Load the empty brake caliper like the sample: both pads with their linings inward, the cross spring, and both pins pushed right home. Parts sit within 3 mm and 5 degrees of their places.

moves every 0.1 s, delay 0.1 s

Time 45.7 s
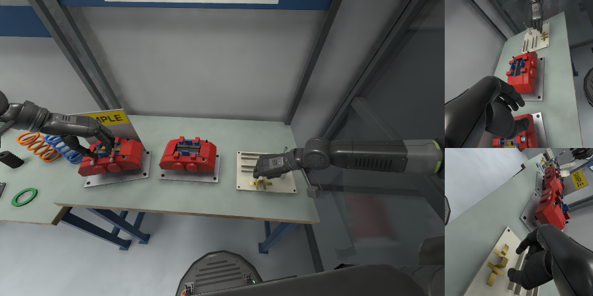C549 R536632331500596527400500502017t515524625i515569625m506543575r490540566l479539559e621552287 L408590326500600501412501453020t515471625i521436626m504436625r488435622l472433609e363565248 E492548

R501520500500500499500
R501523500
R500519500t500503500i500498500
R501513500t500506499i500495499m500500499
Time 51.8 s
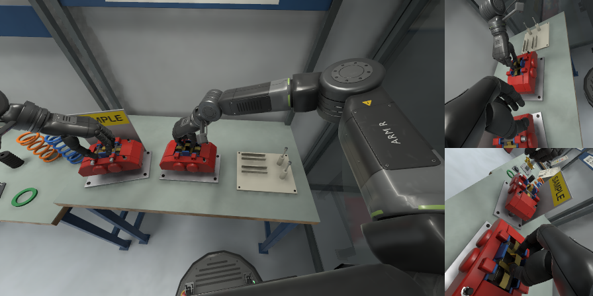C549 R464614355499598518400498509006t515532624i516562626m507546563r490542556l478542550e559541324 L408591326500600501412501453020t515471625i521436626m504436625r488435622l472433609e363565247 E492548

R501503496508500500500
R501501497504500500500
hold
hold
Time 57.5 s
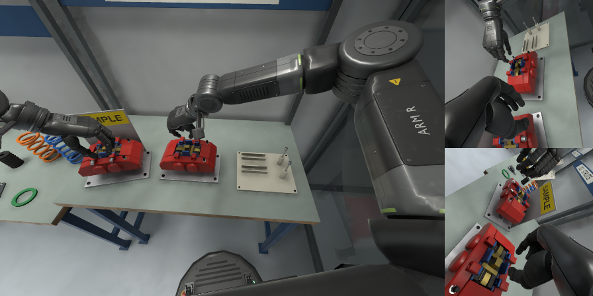C549 R464600354500596527400498509014t515526624i515568625m507543574r490540566l479539559e559527321 L408591326500600500412501453020t515471625i521436626m504436625r488435622l472433609e363565247 E492548

R500498498 B478521475
B469531464
B463537458
B462539457
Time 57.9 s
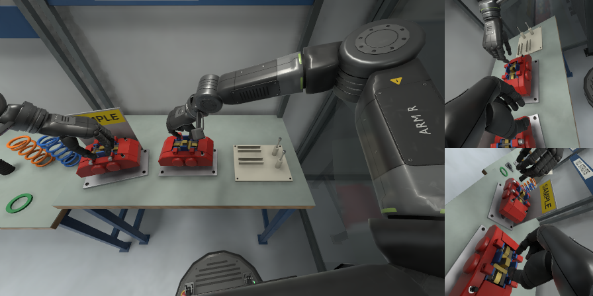C549 R463599353500596527400498508014t515526624i515568625m507543574r490540566l479539559e558526320 L408590325500600501412500453020t515471625i521436626m504436625r488435622l472433609e362564246 E492548

B463537459
B470530465
B479521475
B490510488
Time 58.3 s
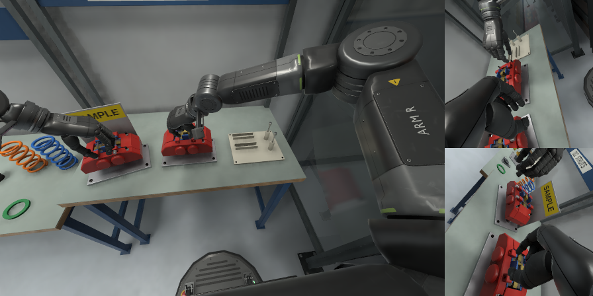C549 R464599355500596528400498509014t515526624i515568625m507543574r490540566l479539559e560527323 L409590327501600501412501453020t515471625i521436626m504436625r488435622l472433609e365565250 E492548

hold
hold
hold
hold
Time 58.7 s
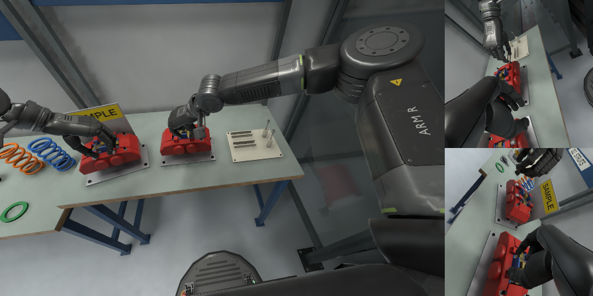C549 R464600354500596527400497509014t515526624i515568625m507543574r490540566l479539559e559527320 L409590326500600500412500453020t515471625i521436626m504436625r488435622l472433609e363565247 E492548

hold
hold
hold
hold
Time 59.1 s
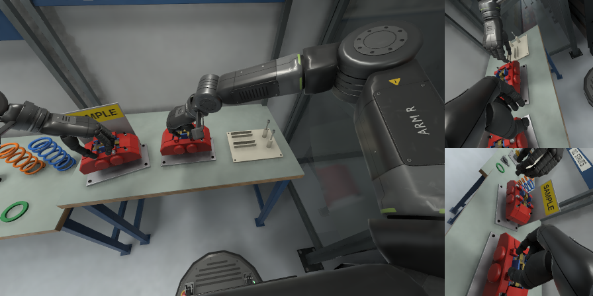C549 R463600354500596527400498508014t515526624i515568625m507543574r490540566l479539559e559527321 L408591326501600501412501453020t515471625i521436626m504436625r488435622l472433609e363565248 E492548

hold
hold
hold
Rt500497501i500504502m499500503
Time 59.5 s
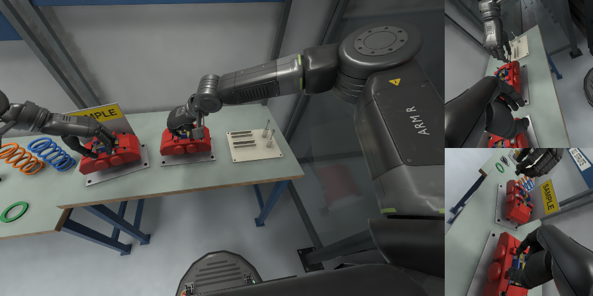C549 R463600354500596527400498509014t515526624i515568625m507543574r490540566l479539559e559527321 L408591326500600500412501453020t515471625i521436626m504436625r488435622l472433609e363565247 E492548

Rt499487502i501515503m499502517
Rt500474501i504526502m498519539
Rt500468498i508531498m497551546
Rt501474497i506523496m501552533
